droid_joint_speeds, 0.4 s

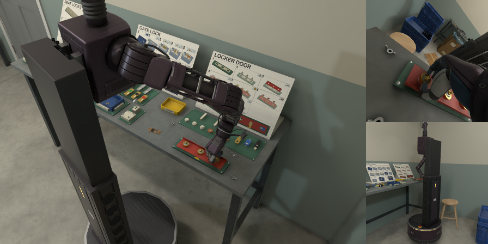R joints 59 35 -120 62 -76 70 20, 335 -270 823, 0 0 -100, -100 -10 0, 14, tips 13 20 90, 15 56 91, 6 37 61, -9 34 55, -18 33 49. Torso joints 855. Base. Camera -311 -772 1803, 49 54 -68, 74 -67 0

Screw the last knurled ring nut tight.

[-0.32, 0.41, 0.53, -0.11, 0.87, -0.42, 0.89, 1.00, 0.003, 0.008, -0.004, 0.003, -0.010, -0.004, 0.000, 0.000, -0.006, 0.000, 0.000, -0.003, 0.002, 0.001, -0.004, 0.000, 0.000, 0.000, 0.000]
